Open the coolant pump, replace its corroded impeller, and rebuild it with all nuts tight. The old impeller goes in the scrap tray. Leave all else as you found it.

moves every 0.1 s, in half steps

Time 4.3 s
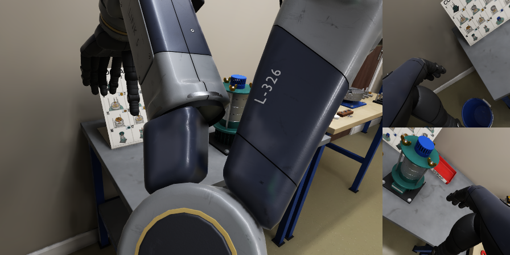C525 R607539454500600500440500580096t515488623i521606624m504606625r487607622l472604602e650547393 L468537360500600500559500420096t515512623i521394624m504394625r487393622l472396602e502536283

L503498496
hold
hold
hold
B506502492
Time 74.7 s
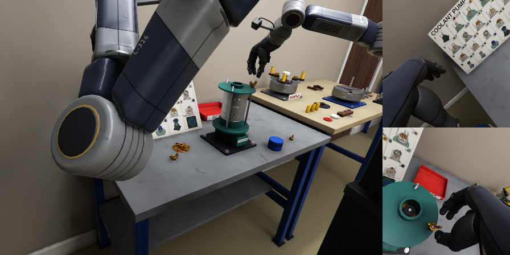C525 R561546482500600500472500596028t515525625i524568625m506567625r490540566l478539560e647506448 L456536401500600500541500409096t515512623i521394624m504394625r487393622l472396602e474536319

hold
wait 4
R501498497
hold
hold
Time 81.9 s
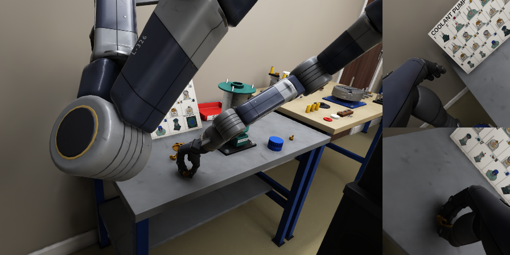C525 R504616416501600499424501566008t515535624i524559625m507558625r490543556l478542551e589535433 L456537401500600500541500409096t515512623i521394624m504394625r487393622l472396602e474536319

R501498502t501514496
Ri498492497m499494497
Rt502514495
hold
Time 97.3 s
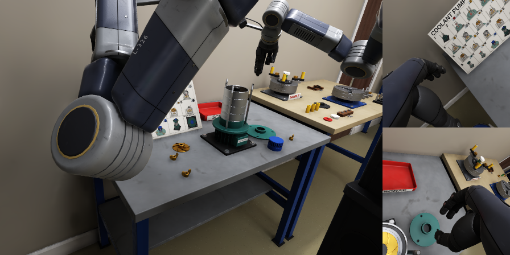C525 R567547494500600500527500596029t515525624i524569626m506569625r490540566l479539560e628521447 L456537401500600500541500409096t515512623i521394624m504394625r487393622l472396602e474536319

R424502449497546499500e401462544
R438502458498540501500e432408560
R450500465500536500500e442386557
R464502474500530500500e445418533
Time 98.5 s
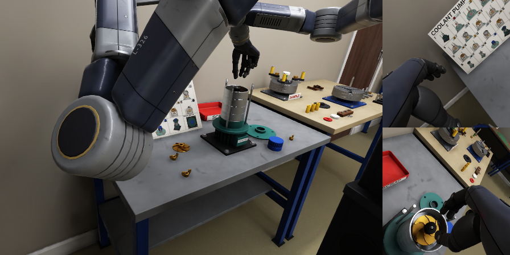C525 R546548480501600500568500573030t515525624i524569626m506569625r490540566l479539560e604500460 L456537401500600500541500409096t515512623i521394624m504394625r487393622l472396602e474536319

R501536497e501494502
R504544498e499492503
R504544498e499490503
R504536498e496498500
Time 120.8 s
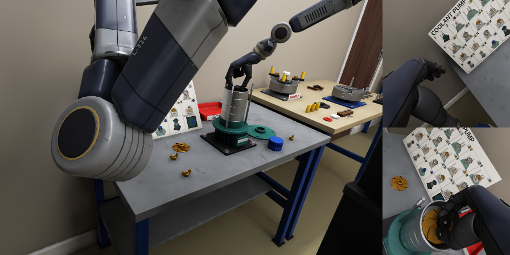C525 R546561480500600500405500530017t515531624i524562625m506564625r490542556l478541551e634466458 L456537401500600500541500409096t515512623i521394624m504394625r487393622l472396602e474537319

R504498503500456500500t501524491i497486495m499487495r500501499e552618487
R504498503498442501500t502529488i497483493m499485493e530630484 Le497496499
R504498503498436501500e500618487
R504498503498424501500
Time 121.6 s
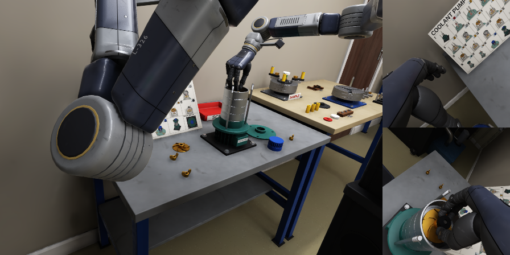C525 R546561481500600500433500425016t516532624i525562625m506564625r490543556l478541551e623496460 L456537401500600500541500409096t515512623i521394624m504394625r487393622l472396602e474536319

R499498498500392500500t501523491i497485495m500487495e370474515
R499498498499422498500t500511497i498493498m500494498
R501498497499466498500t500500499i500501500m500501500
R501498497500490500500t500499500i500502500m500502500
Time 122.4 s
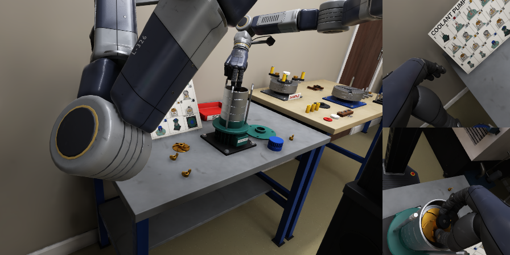C525 R546561481501600500459501409026t516527624i525567626m506568625r490543556l478541551e612494462 L456537401500600500541500409096t515512623i521394624m504394625r487393622l472396602e474536319

R507498496499610503500t500499500
R505498497499610503500t500499500i500501500r500499502l500499501e611504475
R501496497499606503500i499501500r500499504l500499503
R500496496498594501500e567470481
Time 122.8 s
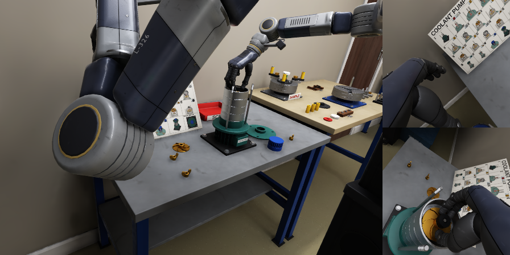C525 R547561481501600500405501468028t515526624i525569626m506568625r490542558l478541552e636494457 L456536401500600500541500409096t515512623i521394624m504394625r487393622l472396602e474536319

R500498496500576500500e536446495
R500500496501564502500r500500502l500500502e517428502
R500500496501560502500 Le498498501
R501498497500552500500t500499501r500500502e478424509
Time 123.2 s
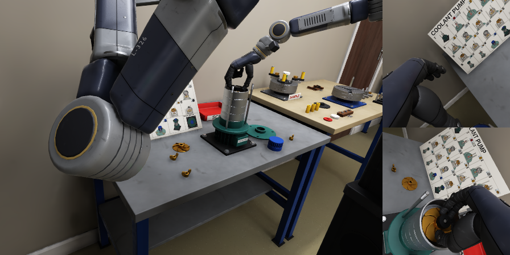C525 R546561481501600500402501520028t515526624i524569626m506568625r490542561l478540555e640478457 L456537401500600500541500409096t515512623i521394624m504394625r487393622l472396602e473536319

R499496498500542500500r500500502l500500502e463428510
R501500497498538501500e457436509
R500498496499536503500r500500502
R502500495500536500500l501500501
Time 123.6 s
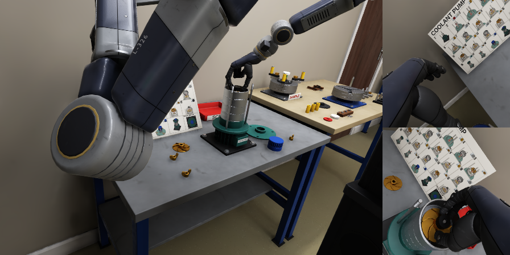C525 R546561480500600500412500547029t515525625i524569626m506568625r490542563l478540557e634466458 L456537401500600500541500409096t515512623i521394624m504394625r487393622l472396602e474536319

R501500497500540500500r500500502l501500501e508536503
R501500497500560500500
R500498500500582500500r500499501l500499501e488572511
R498496501502596499500r500499501e452562516
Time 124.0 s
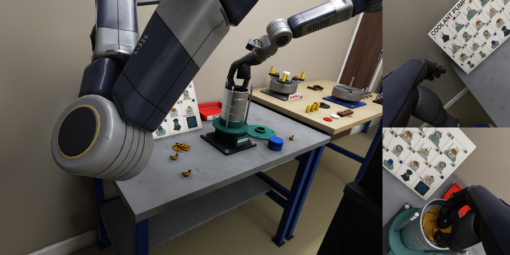C525 R546561480500600499434501575029t515525625i524569626m506568625r490542565l479540558e635477459 L456537401500600500541500409096t515512623i521394624m504394625r487393622l472396602e474536319

R497498499502604499500e422550520
R499500498500610500500l501500501
R499500498500612500500e402546510
R501500497499610498500l500500501
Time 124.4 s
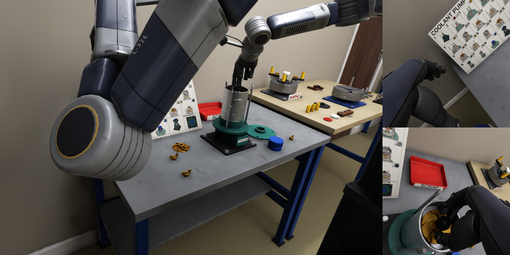C525 R546560480498600500518501598029t515525625i524569626m506568625r490541566l479539559e617488462 L456537401500600500541500409096t515512623i521394624m504394625r487393622l472396602e474536319

R502500499498610496500e405540495
R504500498498582496500
R503500496499536498500
hold
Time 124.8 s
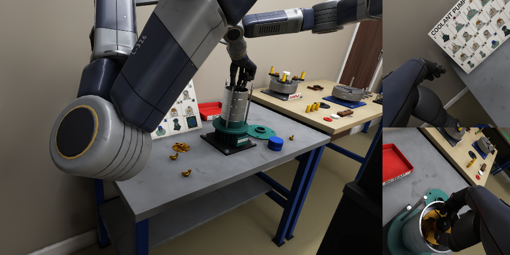C525 R545560481499600500568500573029t515525625i524569626m506568625r490541566l478539560e604494461 L456537401500600500541500409096t515512623i521394624m504394625r487393622l472396602e474536319

hold
hold
hold
Rt500506500i500494500m501495500
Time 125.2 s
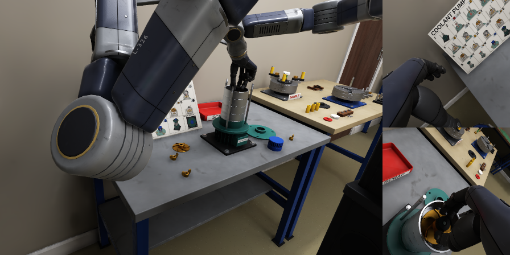C525 R546561480500600500568501573029t515525625i524569626m506568625r490541566l478539560e603495461 L456537401500600500541500409096t515512623i521394624m504394625r487393622l472396602e474536319

R501500497500498500500
Rt500506500i500494500m500495500
R504498498500488500500t500506498i499497499m500498499
R502498499500452500500t501519494i498492497m499492497r500500498l501500498e532480506
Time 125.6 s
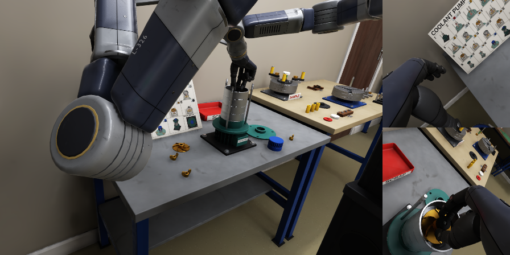C525 R546561480500600500565500576020t516529625i524564626m506564626r490541566l478539560e604494461 L456537401500600500541500409096t515512623i521394624m504394625r487393622l472396602e474536319

R501498497500414500500t502530488i498486495m499487494r500500497
R504498498501396502500t503532486i498484494m499485493l501500497e588458504
R505498497501392502500t503532486i498483494m500484493r500500497
R506498499500392500500r500500497l500500498e596456489
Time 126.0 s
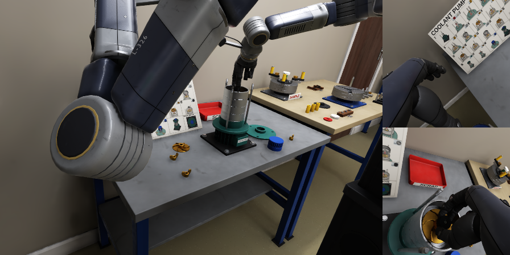C525 R546561480500600500499500600017t517532624i524563625m506564625r490540562l479539557e621486462 L456537401500600500541500409096t515512623i521394624m504394625r487393622l472396602e474536319

R504498500500394500500l500500498e590454483
R504498498501400502500t501531487r500500497l500500498e569448480
R504498498499406503500t500528488i496485495m499485494l500501498
R504498498498424501500t500526489i496486495m499486494r499501497l500501498
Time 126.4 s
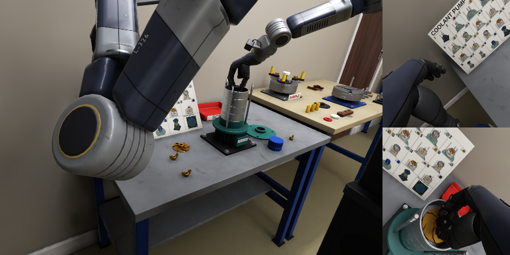C525 R546561480501600500429501571017t516532624i525563625m507564625r491540559l479540554e635474459 L456537401500600500541500409096t515512623i521394624m504394625r487393622l472396602e474536319

R504498498499448503500t500524491i497487496m499487495l500501498
R504498498498462501500t500522492l500501498
R503498501500468500500i498487496m499488495r500501499
R503498501500470500500t500520493l500501499e502500499
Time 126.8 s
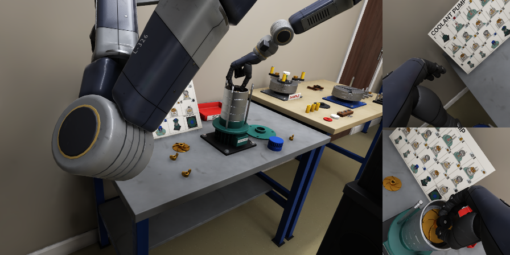C525 R546561480500600500411501546017t516532624i524564626m506564625r490541557l478541552e633463458 L456537401500600500541500409096t515512623i521394624m504394625r487393622l472396602e474536319

R503498501500470500500i498488496r500501499
R503498501500464500500t499520493r500501499e542582494
R503498501500452500500t500523492i498487496m500488495e547618487
R504498503498442501500t500524491m500487495e530626484
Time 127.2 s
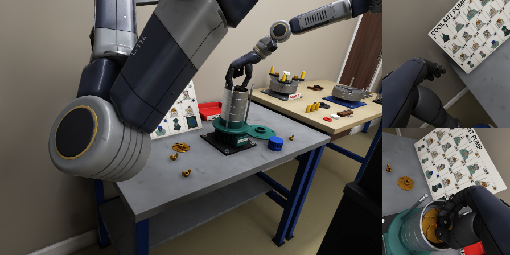C525 R546561480501600501401501515017t516531624i524563625m506564625r490543556l478542551e640479457 L456536401500600500541500409096t515512623i521394624m504394625r487393622l472396602e474536319

R501498502498438501500t500525490i497487495m500487494e498614488
R501498502500424500500t499523491e465590498
R501498502500406500500
R501498502497394499500t500525490i498485495
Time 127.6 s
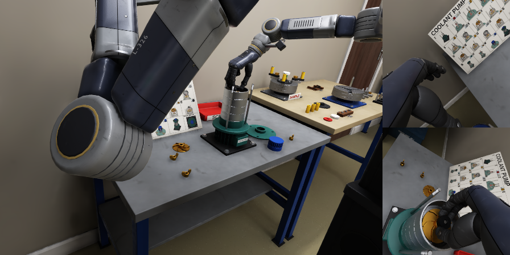C525 R546561480500600501409500458017t516532624i524563625m506564625r490543556l478542551e634498457 L456536401500600500541500409096t515512623i521394624m504394625r487393622l472396602e474536319

R501498502497392499500t500528488i497484494m500485493e385492530
R500498500498392501500
R501498497500392500500t500526490i497485495m500486494e371468517
R501496497500422500500t499512496i499493498m500493497
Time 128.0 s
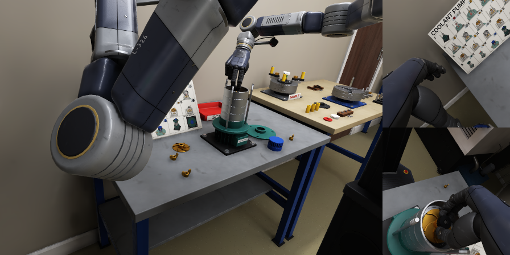C525 R546561481499600500468500405017t516532624i524563625m506564625r490543556l478542551e610495462 L456537401500600500541500409096t515512623i521394624m504394625r487393622l472396602e474536319

R499496498499464498500t501500500i501500500m499500500
R501498497t500499500i501502500m500502500
R503498496500498500500t500498500i500503500m500503500
R504498498500530500500t499497500i500504500m500504500
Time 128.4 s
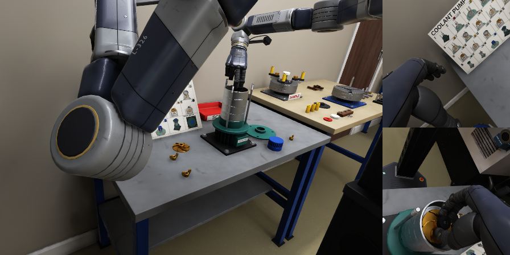C525 R546560481499600500484500401022t517529624i525565625m506566625r490543556l478542551e604493462 L456537401500600500541500409096t515512623i521394624m504394625r487393622l472396602e474536319

R502498499502576499500e582514498
R504500498500602500500t500497500m500501500r500499501l500499501e613514491
R505498497498610501500t499498500i499501500r500497503l500500503
R505498497498610501500r500498506l500499504e610508473
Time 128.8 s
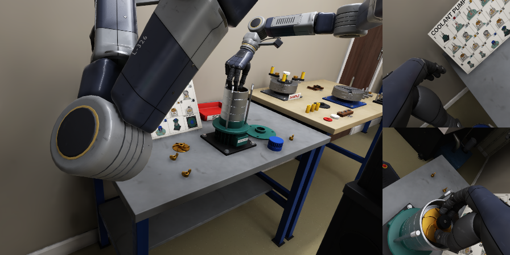C525 R546561481501600500426501433028t516526624i524569625m506569625r490541557l478541552e626496460 L456537401500600500541500409096t515512623i521394624m504394625r487393622l472396602e474536319

R501496497501606502500l501497504
R498498496501594502500m501500500r500500503l501498504e570462482
R498498496501576502500r500500502l501499503e539424498
R500498496500564500500r500500502e507396510
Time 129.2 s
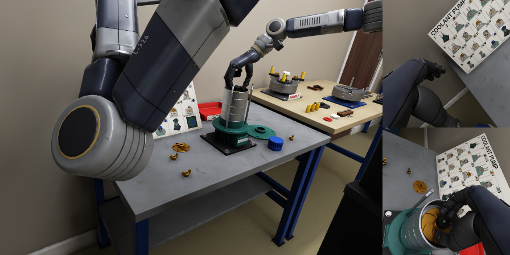C525 R546560481500600500400500497029t515525624i524569625m506569625r490540563l479539558e641488456 L456536401500600500541500409096t515512623i521394624m504394625r487393622l472396602e474536319

R501500497500558500500r500500502l500500502e481388512
R501500497501548502500r500500502
R501498497501536502500r500500502e456416507
R501498497500532500500e448426504
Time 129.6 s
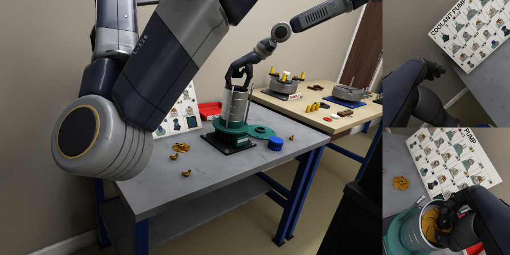C525 R546561480500600500405500533029t515525624i524569625m507569625r490540565l478539559e634466458 L456537401500600500541500409096t515512623i521394624m504394625r487393622l472396602e474536319

R501498497498530501500
R500500496498530501500
R500500496500530500500e504514503
R501498497500530500500
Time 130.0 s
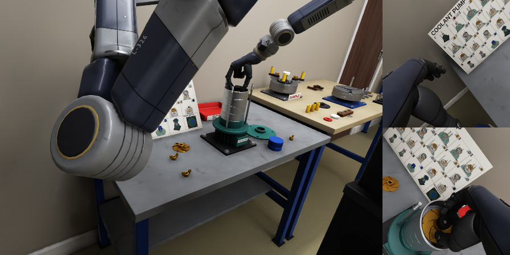C525 R546561480500600500414501550029t515525624i524569625m507569625r490540566l478539560e630461459 L456537401500600500541500409096t515512623i521394624m504394625r487393622l472396602e474536319

R502498499500548500500
R502500499500578500500e507580510
R500498500500598500500
R497496499502606499500e432556521
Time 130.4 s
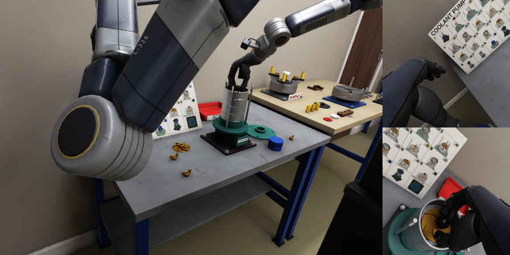C525 R546560480500600499454501589029t515525624i524569625m507569625r490540566l478539560e631476460 L456536401500600500541500409096t515512623i521394624m504394625r487393622l472396602e474536319

R496498497502608499500
R498500496502610499500e398544512
R501502497499610498500
R502500499499610498500e406542497
